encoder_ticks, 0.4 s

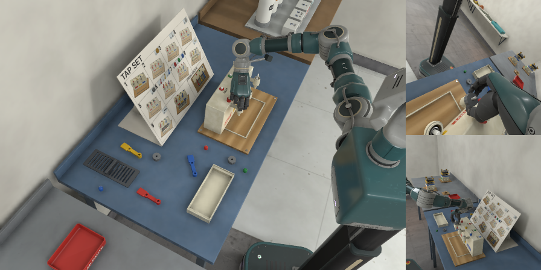R joints 49 89 -70 83 127 -82 -113, 350 -463 979, -1 -1 -100, -13 99 -1, 25, tips 14 26 124, 24 66 125, 6 67 125, -9 40 63, -21 39 56. Torso joints 799. Base. Camera 468 510 2042, 1 -60 -80, -99 -11 7
2609,3061,1253,2993,3497,1117,763,25,14,26,124,24,66,125,6,67,125,-9,40,63,-21,39,56,799,0,0,2048

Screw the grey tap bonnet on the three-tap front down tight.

2570,3225,1161,3172,3641,1565,1117,10,17,45,118,22,56,123,6,59,122,-10,40,58,-20,40,53,799,0,0,2048
